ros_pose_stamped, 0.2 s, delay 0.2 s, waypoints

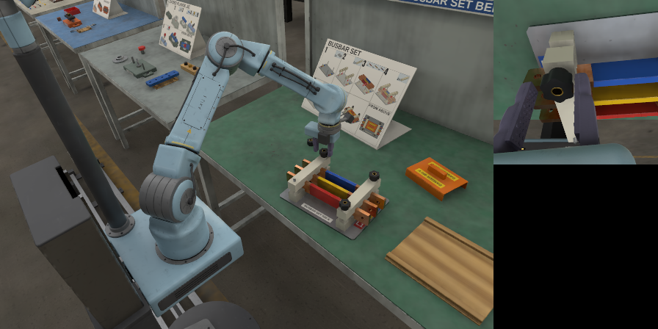R 577 -73 107, 0 0 -100, 21 -98 0, 40. Camera -119 -666 824, 42 65 -63, 78 -62 -12
pose: {position: {x: 0.5769, y: -0.0725, z: 0.1072}, orientation: {x: 0.994, y: 0.107, z: 0.000, w: 0.002}}
gripper: {position: 0.0398}

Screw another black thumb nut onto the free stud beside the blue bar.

pose: {position: {x: 0.5896, y: -0.0630, z: 0.1066}, orientation: {x: 0.836, y: 0.549, z: 0.001, w: -0.002}}
